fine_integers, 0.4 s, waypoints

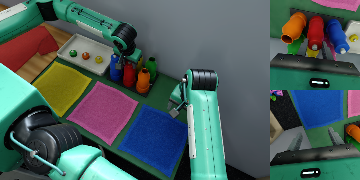R 419 -475 211, 1 2 -100, 0 100 2, 77. L 534 -170 158, 21 2 -98, -10 100 0, 40. Base. Camera 76 -476 841, 44 26 -86, 56 -83 4
41936,-47510,21100,-67,31364,267,7750,53408,-16990,15794,-1431,29236,123,3961,0,0,0

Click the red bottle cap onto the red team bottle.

41905,-47496,21098,-66,31361,262,7750,53380,-16925,16047,-1430,29234,116,0,-7,6,2
